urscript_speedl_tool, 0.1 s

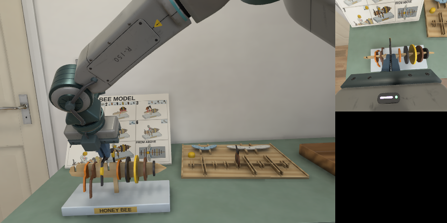R -175 199 516, -1 79 61, 100 0 1, 4. Base. Camera 355, -1 18 98, 100 4 0

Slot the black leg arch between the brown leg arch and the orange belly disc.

speedl(in_tool([-0.021, 0.002, 0.024, -0.04, 0.04, 0.03]), a=5)
rq_move(255)
set_base([0.000, 0.000, 0.00])
